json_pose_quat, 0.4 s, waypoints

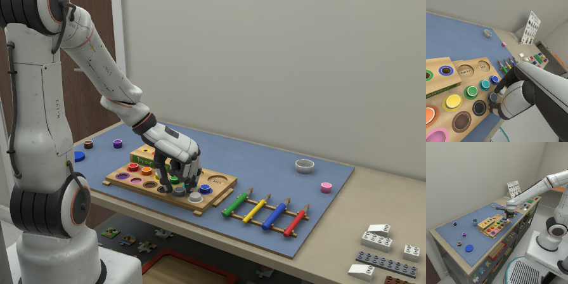R 469 -46 53, -1 0 -100, 40 -92 -1, 18, tips 22 39 177, 22 95 178, 10 64 91, -14 60 81, -32 59 73. Base. Camera -509 -580 677, 84 37 -41, 41 -91 1
{"arm": {"position": [0.469, -0.046, 0.053], "rotation": [0.002, -0.979, -0.203, 0.002], "gripper": 0.018, "thumb": [0.022, 0.039, 0.177], "index": [0.022, 0.095, 0.178], "middle": [0.010, 0.064, 0.091], "ring": [-0.014, 0.060, 0.081], "little": [-0.032, 0.059, 0.073]}, "base": [0.000, 0.000, 0.000]}

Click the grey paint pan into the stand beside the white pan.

{"arm": {"position": [0.471, -0.049, 0.069], "rotation": [0.015, -0.979, -0.203, 0.005], "gripper": 0.016, "thumb": [0.022, 0.042, 0.177], "index": [0.022, 0.091, 0.178], "middle": [0.009, 0.062, 0.105], "ring": [-0.014, 0.057, 0.094], "little": [-0.030, 0.055, 0.084]}}
